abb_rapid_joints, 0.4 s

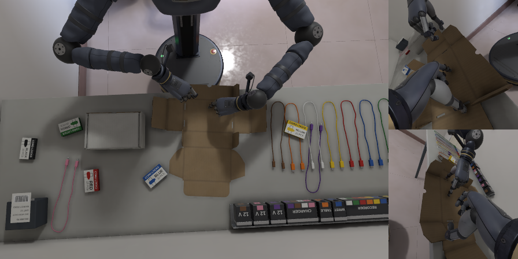R joints 58 48 -78 127 48 -53 27, 422 -45 871, 7 10 -99, 56 82 12, 30, tips 16 16 107, 16 78 108, 6 43 75, -10 40 66, -21 39 59. L joints 60 43 -74 93 98 -64 -57, 487 121 818, 0 2 -100, 12 99 2, 72, tips 15 12 123, 15 -106 124, 7 -43 74, -10 -40 66, -21 -39 59. Torso joints 664. Base. Camera 712 -41 1778, -14 2 -99, 9 100 1
T_ROB_R: MoveAbsJ [58.0,47.7,-77.5,127.4,48.2,-52.6,26.5], vmax, fine, tool0;
T_ROB_R: g_MoveTo 29.8;
T_ROB_R: Set_thumb [15.7,16.0,106.9];
T_ROB_R: Set_index [15.8,78.2,107.6];
T_ROB_R: Set_middle [6.2,43.4,74.6];
T_ROB_R: Set_ring [-10.0,40.2,66.4];
T_ROB_R: Set_little [-21.4,39.0,59.5];
T_ROB_L: MoveAbsJ [60.3,43.0,-74.0,93.3,97.9,-64.4,-56.7], vmax, fine, tool0;
T_ROB_L: g_MoveTo 71.6;
T_ROB_L: Set_thumb [15.2,12.1,123.1];
T_ROB_L: Set_index [15.3,-105.8,123.5];
T_ROB_L: Set_middle [6.6,-43.3,74.5];
T_ROB_L: Set_ring [-9.8,-40.1,66.0];
T_ROB_L: Set_little [-21.4,-39.2,59.4];
Set_torso [663.5];
Set_base [0.0,0.0,0.0];

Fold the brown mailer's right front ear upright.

T_ROB_R: MoveAbsJ [58.1,47.4,-77.6,127.1,48.3,-52.7,26.5], vmax, fine, tool0;
T_ROB_R: g_MoveTo 29.5;
T_ROB_R: Set_thumb [15.8,15.9,106.8];
T_ROB_R: Set_index [15.7,78.4,107.7];
T_ROB_R: Set_middle [6.3,43.5,74.2];
T_ROB_R: Set_ring [-10.3,40.3,66.5];
T_ROB_R: Set_little [-21.5,38.6,59.3];
T_ROB_L: MoveAbsJ [58.7,45.2,-73.3,92.9,98.2,-63.5,-58.5], vmax, fine, tool0;
T_ROB_L: g_MoveTo 71.3;
T_ROB_L: Set_thumb [15.0,11.5,123.0];
T_ROB_L: Set_index [14.7,-105.3,123.8];
T_ROB_L: Set_ring [-10.0,-40.0,65.6];
T_ROB_L: Set_little [-20.7,-38.6,58.8];
